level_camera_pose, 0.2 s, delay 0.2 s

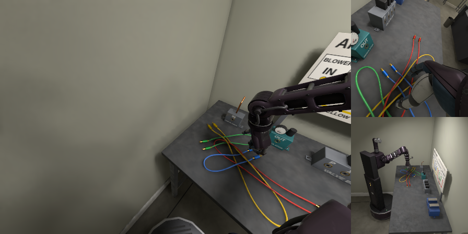R 309 403 282, -3 90 44, 48 40 -78, 65, tips 13 0 105, 20 76 105, 5 79 105, -9 33 56, -18 33 50. Base. Head -7 43. Camera 538, 0 69 73, 100 0 0
R577601320497590544548540422065t500500500i500500500m500500500r500500500l500500500 B500500500 E500500

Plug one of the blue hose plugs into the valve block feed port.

R586615318508598518548512413032t500519500i500487500m500481500
